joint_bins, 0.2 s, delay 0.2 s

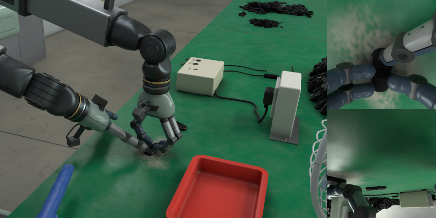R joints -17 64 61 59 -36 -170, 565 113 20, 42 65 -63, -83 56 2, 126, tips 0 -76 145, 12 74 147, -12 74 147. L joints -7 77 197 0 -78 -7, 644 100 6, 0 1 -100, -97 24 1, 13, tips 0 15 130, 12 -15 131, -12 -15 131. Torso joints 635. Camera 891 -609 475, -27 85 -44, 95 32 4

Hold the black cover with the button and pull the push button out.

128 128 128 128 128 128 238 128 128 128 128 128 128 128 128 128 128 128 128 128 128 128 56 128 125 127 128 131 127 128 131 127 128
